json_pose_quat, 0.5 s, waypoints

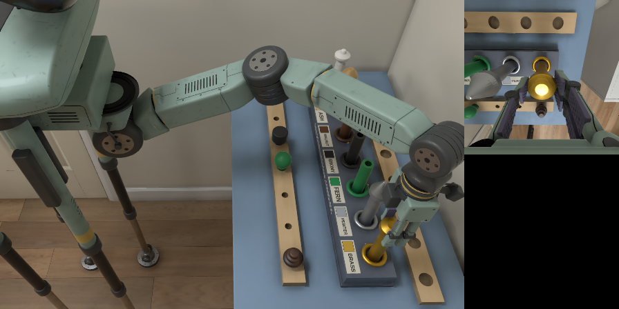R 799 -245 178, 0 0 -100, 0 -100 0, 43. Base. Camera 475 -631 901, 1 62 -78, 100 -1 0
{"arm": {"position": [0.799, -0.245, 0.178], "rotation": [0.001, 1.000, 0.001, 0.001], "gripper": 0.043}, "base": [0.000, 0.000, 0.000]}

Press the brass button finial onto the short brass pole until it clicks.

{"arm": {"position": [0.800, -0.245, 0.177], "rotation": [0.000, 1.000, 0.001, 0.002], "gripper": 0.061}}
